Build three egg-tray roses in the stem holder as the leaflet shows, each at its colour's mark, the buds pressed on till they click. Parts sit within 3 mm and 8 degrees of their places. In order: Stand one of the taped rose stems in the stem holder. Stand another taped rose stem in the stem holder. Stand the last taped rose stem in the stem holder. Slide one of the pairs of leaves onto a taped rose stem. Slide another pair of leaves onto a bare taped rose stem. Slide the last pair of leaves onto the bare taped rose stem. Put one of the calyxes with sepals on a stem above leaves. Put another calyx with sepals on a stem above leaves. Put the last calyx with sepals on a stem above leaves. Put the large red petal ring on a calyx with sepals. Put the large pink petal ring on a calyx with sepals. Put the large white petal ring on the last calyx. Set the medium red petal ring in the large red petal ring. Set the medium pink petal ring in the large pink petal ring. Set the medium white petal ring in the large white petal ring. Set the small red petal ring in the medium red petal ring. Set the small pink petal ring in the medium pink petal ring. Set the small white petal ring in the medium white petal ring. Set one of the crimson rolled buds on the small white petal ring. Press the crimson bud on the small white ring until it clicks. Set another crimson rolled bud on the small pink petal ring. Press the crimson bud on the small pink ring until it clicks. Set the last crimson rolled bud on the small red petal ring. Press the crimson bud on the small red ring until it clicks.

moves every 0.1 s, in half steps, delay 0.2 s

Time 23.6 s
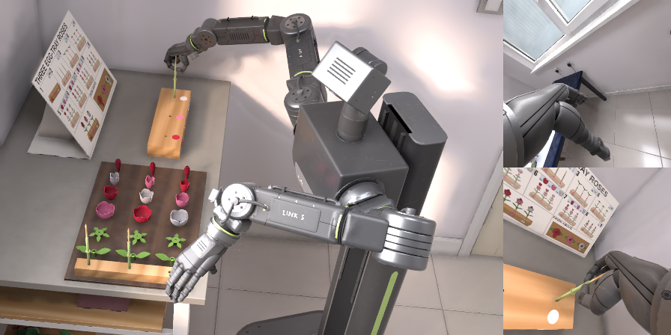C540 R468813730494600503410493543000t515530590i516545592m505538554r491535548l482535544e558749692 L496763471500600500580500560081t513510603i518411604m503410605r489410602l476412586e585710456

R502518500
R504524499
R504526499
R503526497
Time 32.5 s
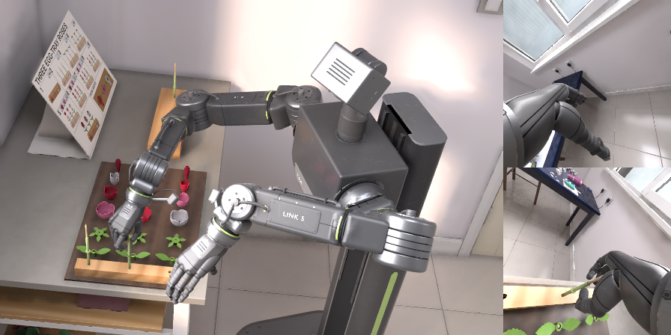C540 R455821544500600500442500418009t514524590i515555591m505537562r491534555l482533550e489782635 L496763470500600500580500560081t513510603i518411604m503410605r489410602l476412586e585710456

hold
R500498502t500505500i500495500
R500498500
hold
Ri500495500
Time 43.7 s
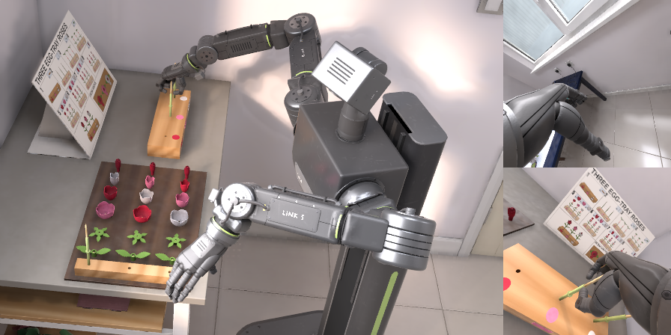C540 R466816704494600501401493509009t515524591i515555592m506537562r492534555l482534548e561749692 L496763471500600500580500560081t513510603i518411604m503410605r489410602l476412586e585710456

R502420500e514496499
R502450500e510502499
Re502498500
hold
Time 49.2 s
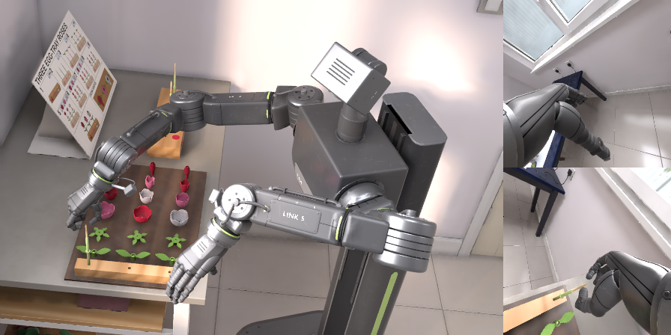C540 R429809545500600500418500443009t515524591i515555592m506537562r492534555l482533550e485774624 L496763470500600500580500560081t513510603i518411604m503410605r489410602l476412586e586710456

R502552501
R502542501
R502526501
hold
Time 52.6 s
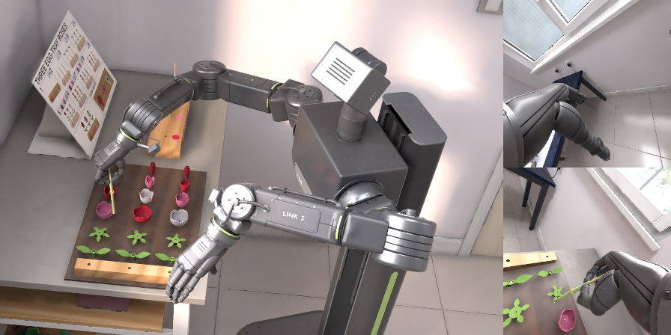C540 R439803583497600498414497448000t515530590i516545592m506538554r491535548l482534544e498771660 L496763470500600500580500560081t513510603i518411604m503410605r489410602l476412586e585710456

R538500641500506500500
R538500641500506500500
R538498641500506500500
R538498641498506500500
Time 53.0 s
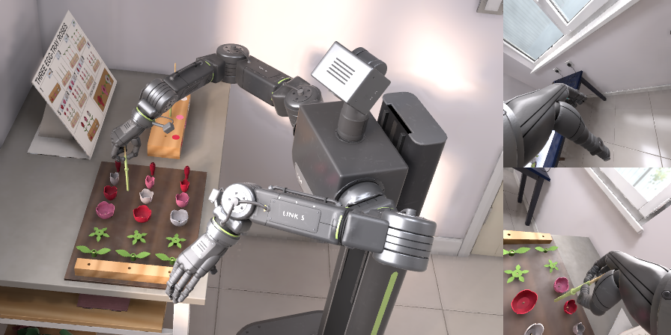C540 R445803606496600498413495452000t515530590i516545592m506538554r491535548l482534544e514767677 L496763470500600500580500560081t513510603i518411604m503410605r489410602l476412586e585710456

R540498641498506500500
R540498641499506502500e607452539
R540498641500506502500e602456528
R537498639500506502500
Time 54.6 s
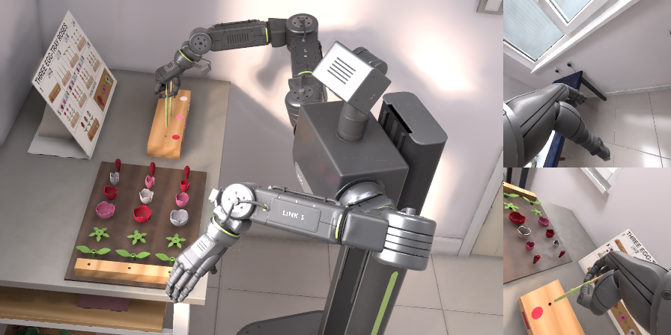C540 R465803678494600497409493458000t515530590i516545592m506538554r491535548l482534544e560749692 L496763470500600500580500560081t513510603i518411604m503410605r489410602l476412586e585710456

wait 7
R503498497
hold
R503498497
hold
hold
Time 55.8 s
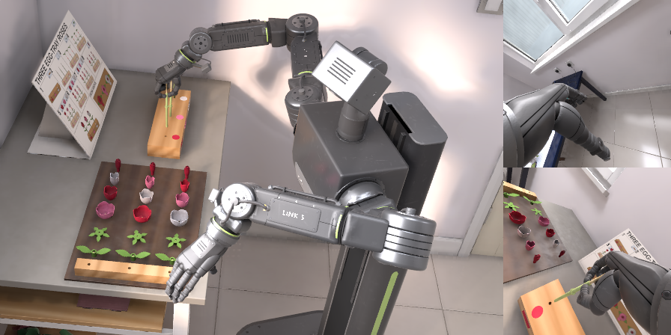C540 R465803678494600497409494458000t515530590i516545592m506538554r491535548l482534544e561749692 L496763470500600500580500560081t513510603i518411604m503410605r489410602l476412586e585710456

R501506498
R501514498
R500522498
R500524498
R500524500
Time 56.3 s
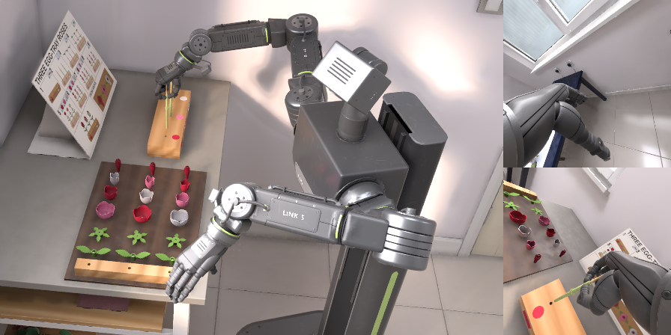C540 R465805677495600497409494458000t515530590i516545592m506538554r491535548l482534544e560749692 L496763470500600500580500560081t513510603i518411604m503410605r489410602l476412586e585710456

R500522500500500502500
R500520500
R502518500
R502514500
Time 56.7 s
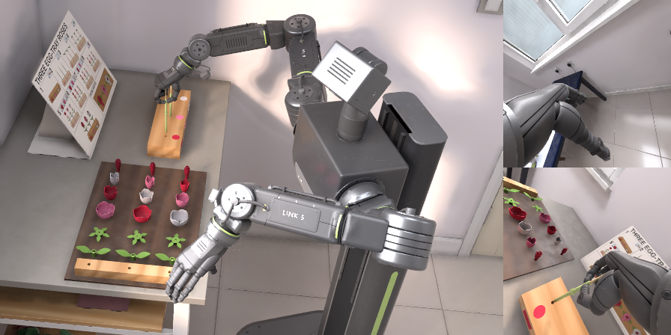C540 R464809677494600497409493458000t515530590i516545592m506538554r491535548l482534544e559750692 L496763470500600500580500560081t513510603i518411604m503410605r489410602l476412586e585710456

R504510499
R504508499
R504508499
R502508500
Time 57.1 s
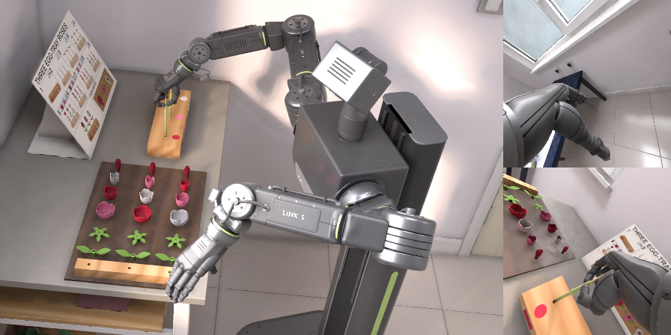C540 R464812677494600497409493458000t515530590i516545592m506538554r491535548l482534544e559750692 L496763470500600500580500560081t513510603i518411604m503410605r489410602l476412586e585710456

R501508498
hold
hold
hold
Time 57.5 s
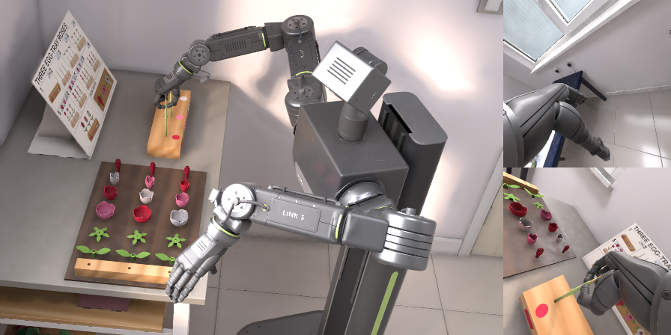C540 R464813677494600497409493458000t515530590i516545592m506538554r491535548l482534544e558751692 L496763470500600500580500560081t513510603i518411604m503410605r489410602l476412586e585710456

R502498500
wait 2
R504502499500500502500
R506506499501500504500
R508512498
R508518498501500504500
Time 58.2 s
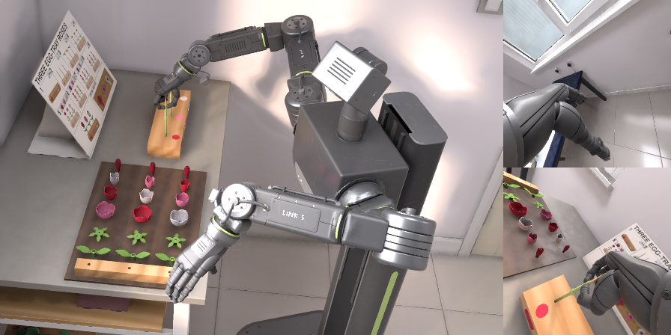C540 R464814677494600497409493458000t515530590i516545592m506538554r491535548l482534544e558751692 L496763470500600500580500560081t513510603i518411604m503410605r489410602l476412586e585710456

R506524499
R504528499
R502528500
R501522498
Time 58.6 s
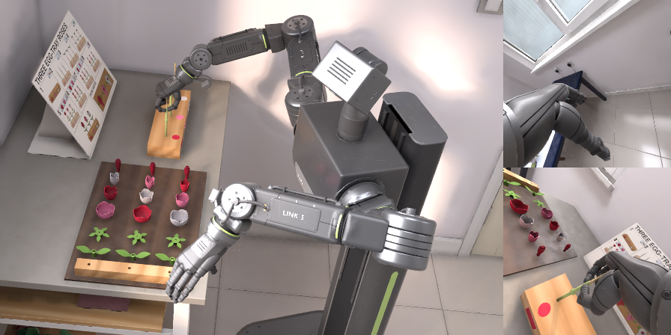C540 R465817677492600498410491458000t515530590i516545592m506538554r491535548l482534544e559751692 L496763470500600500580500560081t513510603i518411604m503410605r489410602l476412586e585710456

R501514498
hold
hold
hold
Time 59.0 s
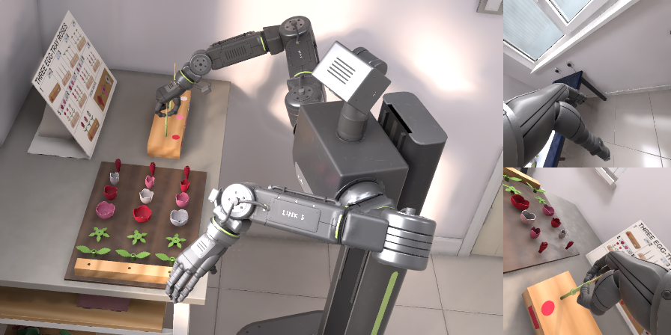C540 R465821677492600498410491458000t515530590i516545592m506538554r491535548l482534544e558752693 L496763470500600500580500560081t513510603i518411604m503410605r489410602l476412586e585710456

Rt500502499
Rt500501500i500499499
Rt500499500i500501500
Rt500499500i500502500
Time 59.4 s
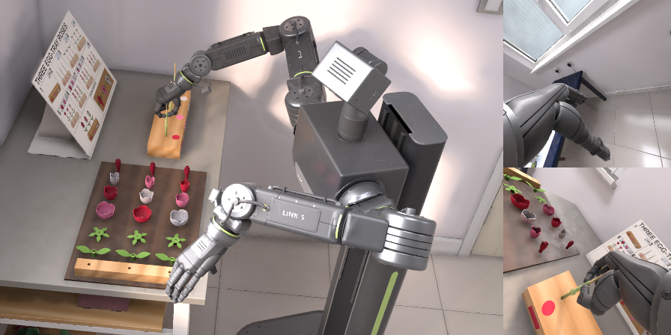C540 R465821677492600498410491458000t515530590i516545592m506538554r491535548l482534544e557752693 L496763470500600500580500560081t513510603i518411604m503410605r489410602l476412586e585710456

Rt500498500i500502500
Rt500497500i500502500
Rt500494500i499507500m500500501r500500501l500500501
Rt500496500i499507500m500499504r500498503l500498502
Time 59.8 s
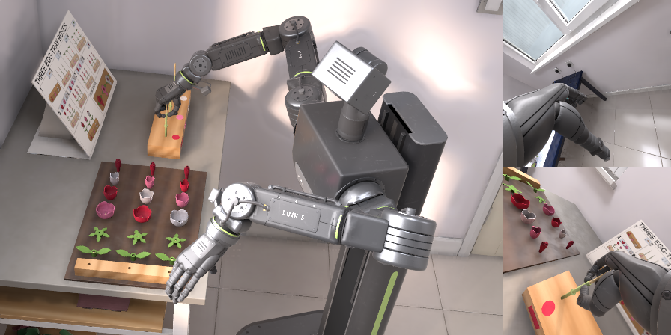C540 R465821677492600498410491458002t515528590i516547592m506538554r491535548l482534544e557752693 L496763470500600500580500560081t513510603i518411604m503410605r489410602l476412586e585710456

Rt500498500m500499506l500499504
Rm500499506r500499505
R502494500l501500503
R502474500m499500502
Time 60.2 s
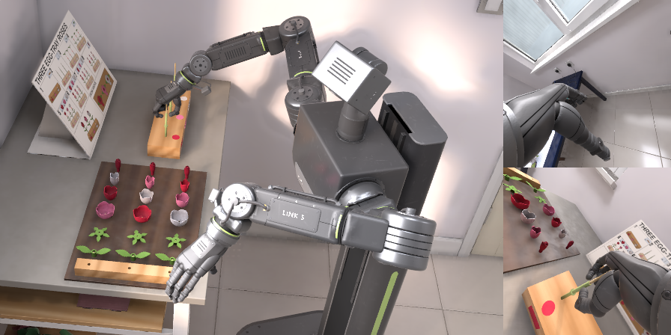C540 R465821677492600498410491458009t515524590i515554592m506537559r491533551l482533547e557752693 L496763470500600500580500560081t513510603i518411604m503410605r489410602l476412586e585710456

R502446500
R502420500m500500501r500500501l500500501
R504404499
R504400499
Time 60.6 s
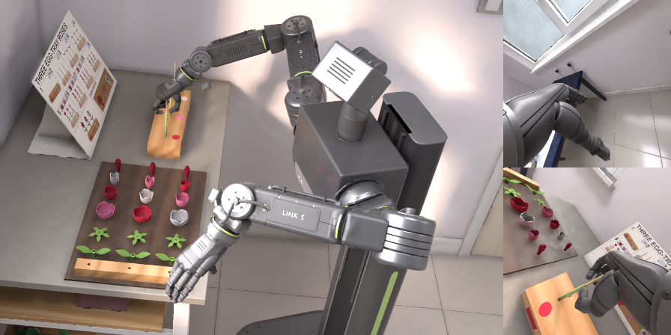C540 R465816677492600498410491458009t515524590i515554592m505537562r491533554l482533549e558751692 L496763471500600500580500560081t513510603i518411604m503410605r489410602l476412586e585710456

R504408499
R502436500
hold
hold
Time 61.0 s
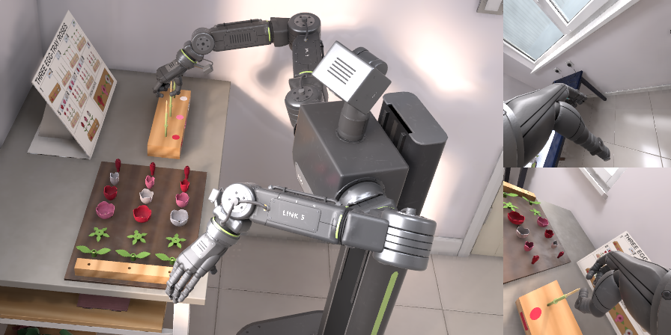C540 R465801677491600498410491458009t515524590i515554592m505537562r491533555l482533550e562748692 L496763470500600500580500560081t513510603i518411604m503410605r489410602l476412586e585710456

R502496500
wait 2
Rt500500501i499502501
Rt500494507i498508508
Rt500482513i497521513
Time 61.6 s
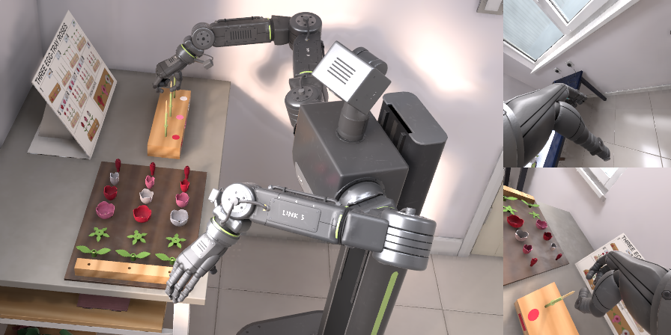C540 R465798677492600498410491458009t515524590i515554592m505537562r491533555l482533550e562748692 L496763470500600500580500560081t513510603i518411604m503410605r489410602l476412586e585710456

Rt500475513i499527511
Rt500473506i500524503
Rt498483500
Rt498491498
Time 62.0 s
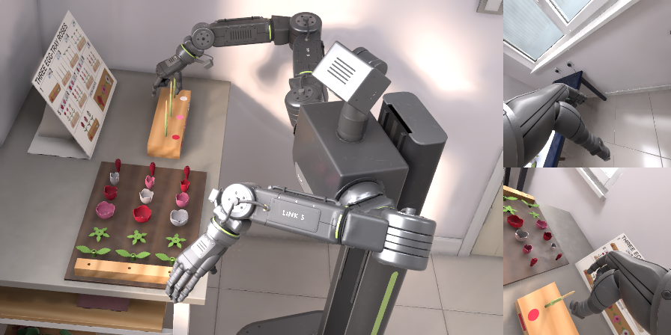C540 R465798677492600498410491458043t515503605i512581606m505537562r491533555l482533550e562748692 L496763470500600500580500560081t513510603i518411604m503410605r489410602l476412586e585710456

hold
hold
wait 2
R505498472500494498500t500503501i500499500
R510500442499488496500t500512502i500493501e490506501
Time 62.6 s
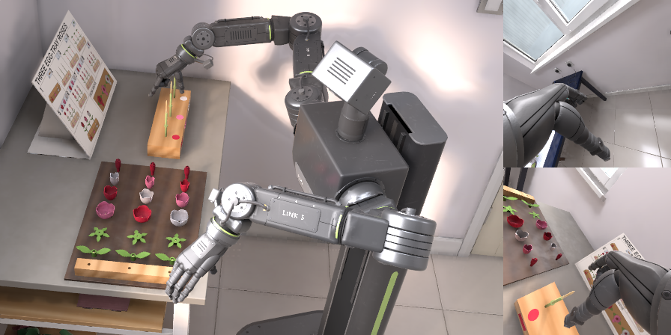C540 R465798677492600498410491458059t513490603i513587605m505537562r491533555l482533550e562748692 L496763470500600500580500560081t513510603i518411604m503410605r489410602l476412586e585710456

R515504405496480493500t500517501i500488500
R518508384496476491500
R519514371495472489500t500510500
R520520367495472489500t500511500i500494499
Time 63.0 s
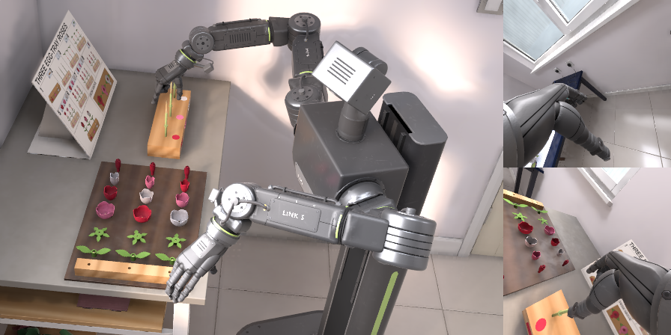C540 R466799667494600496413493452040t513503605i513575607m505537562r491533555l482533550e561748692 L496763470500600500580500560081t513510603i518411604m503410605r489410602l476412586e585710456

R520526367493470489500t500513500i500489500
R521532369493470489500i500487501
R521536369493470487500t500500499i500497500
R521538369493470489500t500506499i500493499m500500498r500501498l500500499
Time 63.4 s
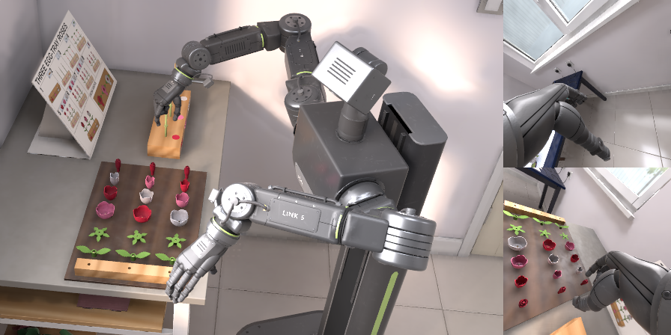C540 R469803646501600493421497439022t513516605i513566605m505537562r491533555l482533550e555749692 L496763470500600500580500560081t513510603i518411604m503410605r489410602l476412586e585710456

R521538369493472489500t500502500i500496500m499500500r500501500l501500500
R521538369493472489500t500502500i500494500
R521538371493472489500i500499500m500500501r500500501l500500501
R519538371493470489500
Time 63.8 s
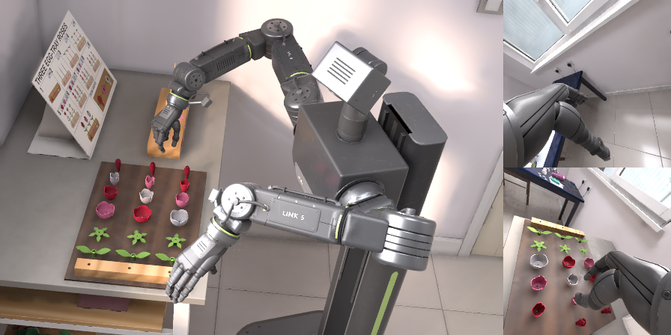C540 R472809624509599491432500426014t513521604i513559605m505536561r491534554l482533549e543754691 L496763470500600500580500560081t513510603i518411604m503410605r489410602l476412586e585710456

R519538371495470489500
R519538369495470489500
R521538369493472489500e403558434
R521538369493472489500e407556426
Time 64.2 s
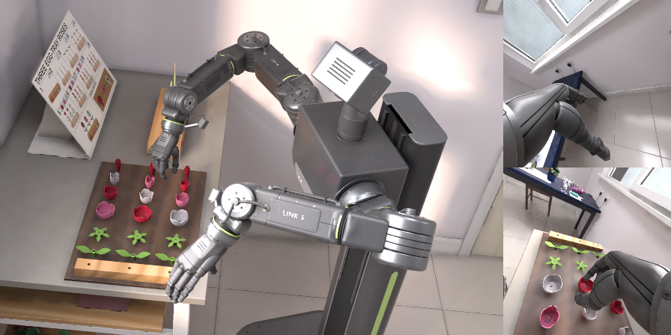C540 R475816603518598490446501416015t513520604i513558605m505536562r491534555l482533550e527762686 L496763470500600500580500560081t513510603i518411604m503410605r489410602l476412586e585710456

R521538369493472489500e411556417
R521538369494472491500e415554408
R521540371494472491500
R518538376494472491500
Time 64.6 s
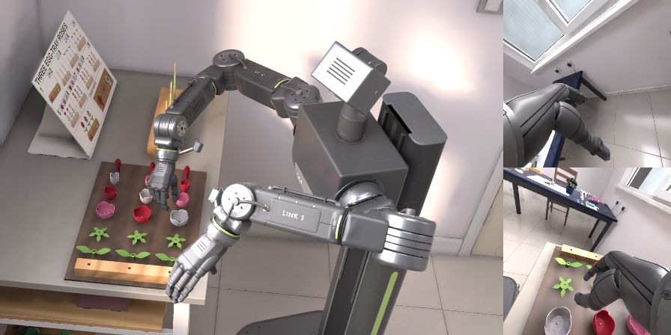C540 R478822581526596490460501408015t513520604i513558605m505536562r491534555l482533550e511772674 L496763470500600500580500560081t513510603i518411604m503410605r489410602l476412586e585710456

R516532393496476491500
R513524414496480493500
R510516448
R506508476
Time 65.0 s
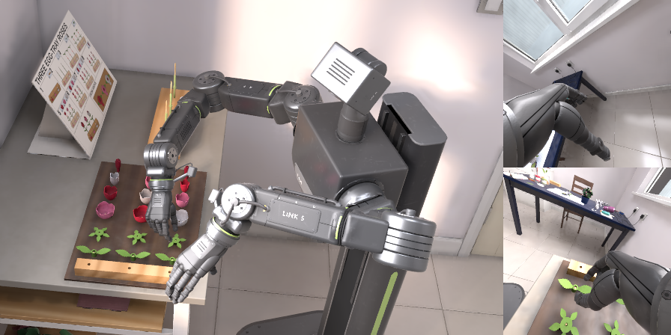C540 R480828561533594492475501403015t513520604i513558605m505536562r491534555l482533550e499781658 L496763470500600500580500560081t513510603i518411604m503410605r489410602l476412586e585710456

R502502493
hold
hold
hold
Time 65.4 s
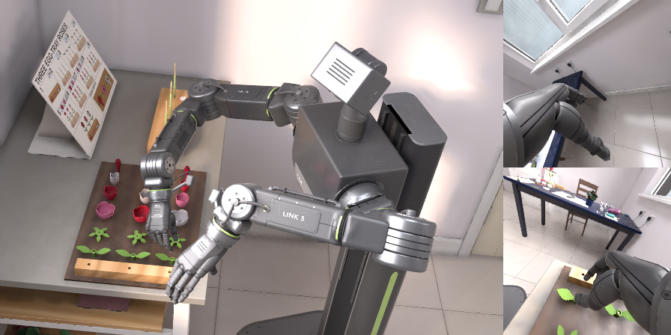C540 R481830556534594493479500402015t513520604i513558605m505536562r491534555l482533550e496784652 L496763470500600500580500560081t513510603i518411604m503410605r489410602l476412586e585710456

hold
hold
R501500504
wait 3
R502514501
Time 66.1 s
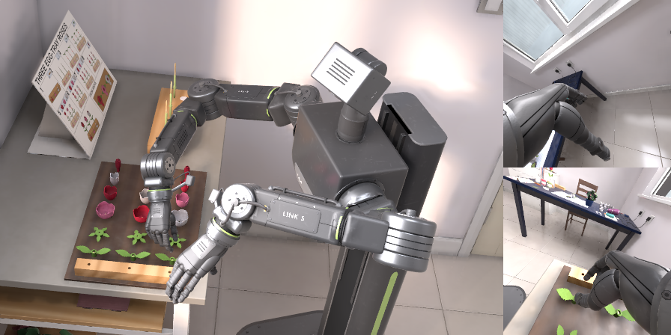C540 R481830556534594493479500402015t513520604i513558605m505536562r491534555l482533550e496784652 L496763470500600500580500560081t513510603i518411604m503410605r489410602l476412586e585710456

R502532501
R502548501
R503552503
R503550503
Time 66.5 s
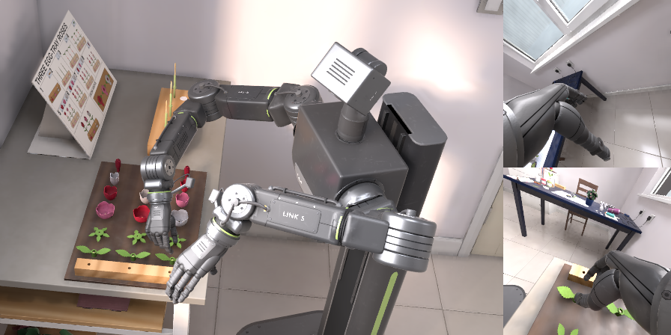C540 R481833557534594493479500402015t513520604i513558605m505536562r491534555l482533550e497784652 L496763470500600500580500560081t513510603i518411604m503410605r489410602l476412586e585710456

R502546501
R500540502
R500532500
R502520501
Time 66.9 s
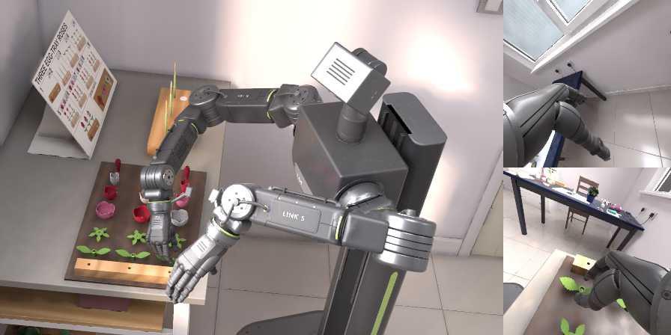C540 R481841557534594493479500402015t513520604i513558605m505536562r491534555l482533550e498788651 L496763470500600500580500560081t513510603i518411604m503410605r489410602l476412586e585710456

hold
R502502501
hold
hold
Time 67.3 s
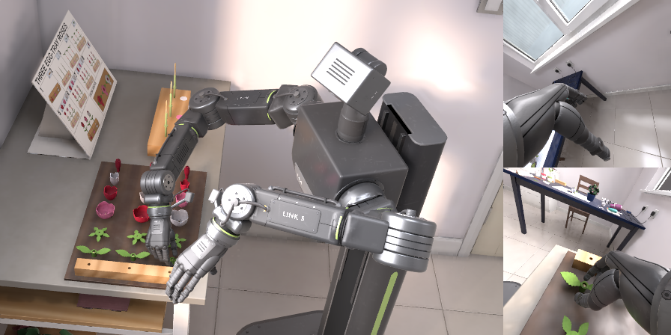C540 R481845557534594493479500402015t513520604i513558605m505536562r491534555l482533550e498790650 L496763470500600500580500560081t513510603i518411604m503410605r489410602l476412586e585710456

Rt500504500i500496500
R500498500
Ri500496500
Rt500503500i500496500
R502500500t500503500i500496500
Ri500496500
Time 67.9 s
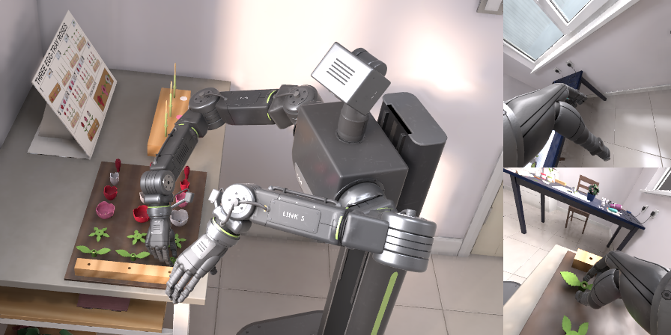C540 R481845557534594493479500402009t513524604i513555605m505536562r491534555l482533550e498790650 L496763470500600500580500560081t513510603i518411604m503410605r489410602l476412586e585710456

Rt500503500i501495500
Rt500503500i501495500
Rt500503501i500501500
Rt500501500i500497499
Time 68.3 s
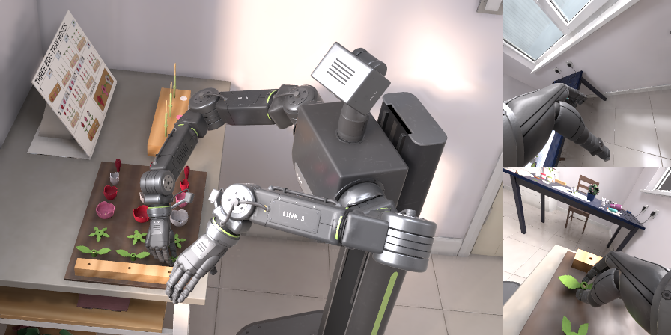C540 R481845557534594493479500402005t513527604i513551606m505536562r491534555l482533550e498790650 L496763470500600500580500560081t513510603i518411604m503410605r489410602l476412586e585710456

Rt500505498i501492497m500500499r500500499l501500499
Rt501508497i502489496m500500497r500500497l501500498
R502490501
R502474501i501490497m500500497l501500498e495484503
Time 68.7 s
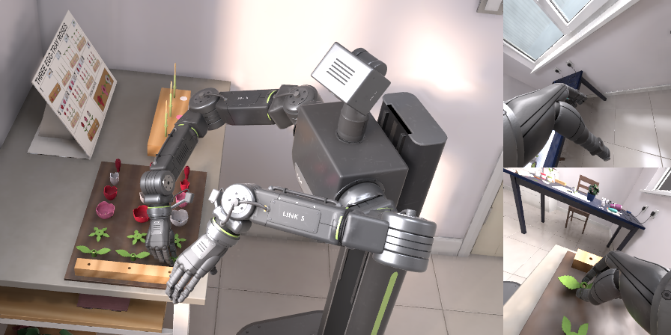C540 R481845557534594493479500402003t513528604i513550606m505537562r491534555l482533550e498790650 L496763470500600500580500560081t513510603i518411604m503410605r489410602l476412586e585710456

R500458502498502500500m500500497r500500498l501500498e494476508
R500448502500506500500r500500498
R499446519500516500500m500500497r500500498l500500498
R496444549500526500500
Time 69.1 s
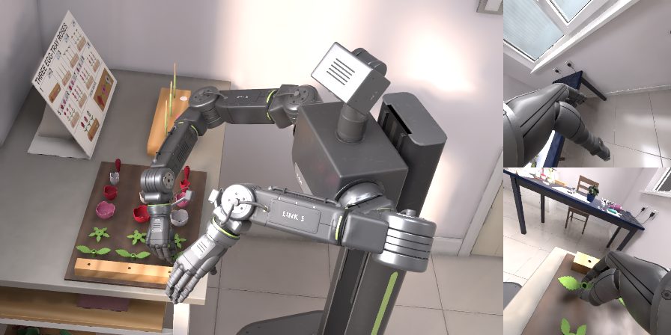C540 R481842556534594492478500402002t513528604i513549605m505537558r492534552l483533547e498788650 L496763470500600500580500560081t513510603i518411604m503410605r489410602l476412586e585710456

R492444582500534500500t500509497m500500498r500500498l500500498
R488444608500540500500m500500498r500501498
R488444623500544500500
R485446630500544500500
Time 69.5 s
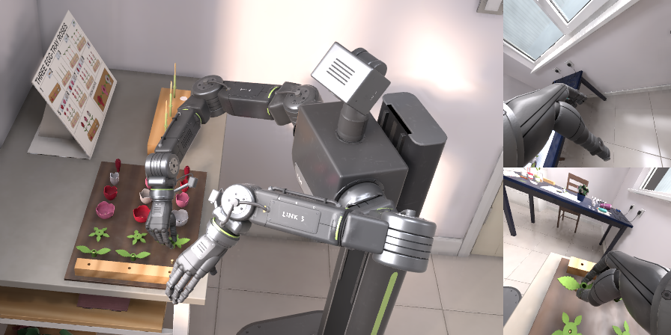C540 R480833563532594488466500406002t513528604i513548605m505537555r492534550l482533545e500783658 L496763470500600500580500560081t513510603i518411604m503410605r489410602l476412586e585710456

R485446630500546498500m500501499r500501499l500501499
R485446630500546498500
R485446630500546498500
R485446630500546500500
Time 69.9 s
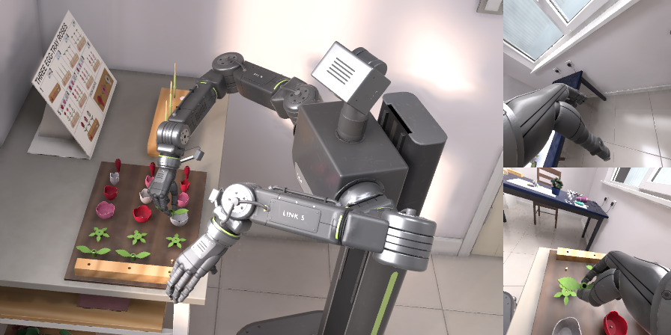C540 R478824583528594480444499417003t512528604i513548605m506537554r492535548l482533544e514773676 L496763470500600500580500560081t513510603i518411604m503410605r489410602l476412586e585710456

R485446630502546500500t502508497r500501499l500501499
R485446630502548500500
R485446630500548500500e599442531
R485446630500548500500e597448523
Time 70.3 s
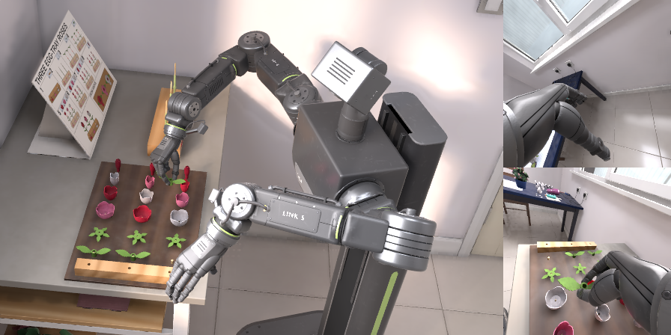C540 R475815604522594473424499435003t512528604i513548605m506538553r492536548l482534543e530761687 L496763470500600500580500560081t513510603i518411604m503410605r489410602l476412586e585710456

R487444629500546500500e593456516
R487444629500546500500e585462509
R487446629500546500500
R487448629500546500500
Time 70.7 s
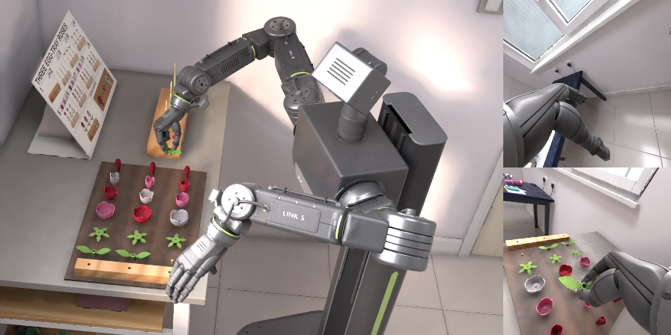C540 R472806625514594468409499458003t513528604i513548605m506538553r492536547l482535543e547752691 L496763470500600500580500560081t513510603i518411604m503410605r489410602l476412586e585710456

R485452630502548500500
R485456630502548500500
R486464631500548500500
R486472631500546500500
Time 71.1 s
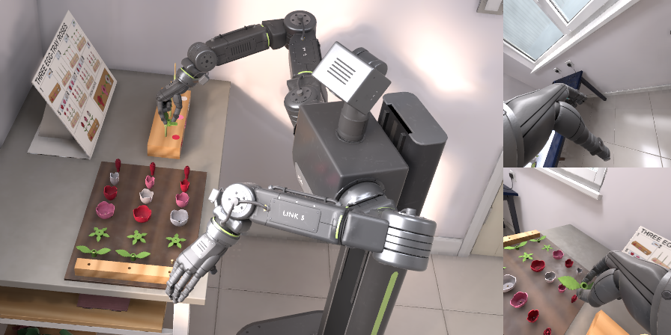C540 R470798647505594466401499483003t513528604i513548605m506538553r492536547l482535543e559746692 L496763470500600500580500560081t513510603i518411604m503410605r489410602l476412586e585710456

R488482623500542500500
R490490606502536500500
R494494574502526500500
R498498542
